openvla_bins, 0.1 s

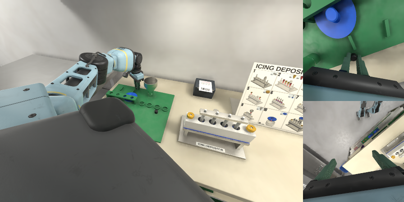R 425 161 -21, 0 73 68, -67 -51 55, 110. L -99 -97 853, 0 74 68, -59 -55 60, 18. Base. Head 48 43. Camera 1409, 0 -74 -68

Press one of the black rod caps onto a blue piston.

128 128 128 128 128 128 255 128 121 122 128 128 128 20 128 128 128 128 128
